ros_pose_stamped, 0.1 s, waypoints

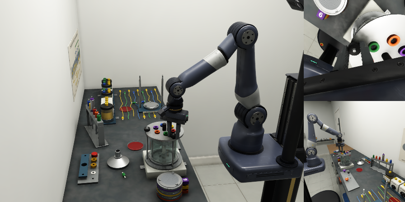R 418 26 1066, 0 0 -100, 82 -57 0, 27. Base. Camera 673 1135 1713, -13 -91 -39, -99 14 0
pose: {position: {x: 0.4182, y: 0.0265, z: 1.0660}, orientation: {x: 0.886, y: 0.463, z: 0.000, w: 0.002}}
gripper: {position: 0.0265}
base: {forward: 0.0000, left: 0.0000, turn_left: 0.000}

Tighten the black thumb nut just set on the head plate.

pose: {position: {x: 0.4179, y: 0.0256, z: 1.0671}, orientation: {x: 0.946, y: 0.326, z: 0.001, w: 0.005}}
gripper: {position: 0.0209}
base: {forward: 0.0003, left: 0.0006, turn_left: 0.000}
